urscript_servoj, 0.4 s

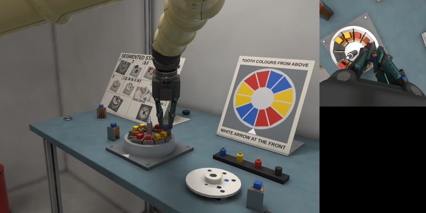R joints 119 56 52 116 -84 -57 9, 696 -254 98, 17 18 -97, 71 -70 0, 16. Torso joints 656. Base. Camera 92 -854 368, 67 70 -26, 72 -69 0
servoj([2.0715, 0.9822, 0.9025, 2.0311, -1.4659, -0.9940, 0.1590])
rq_move(220)
set_torso([0.656])
set_base([0.000, 0.000, 0.0000])

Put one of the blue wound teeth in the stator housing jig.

servoj([2.0614, 0.9772, 0.8914, 2.0321, -1.4789, -0.9781, 0.1670])
rq_move(255)
set_base([0.000, 0.000, -0.0001])
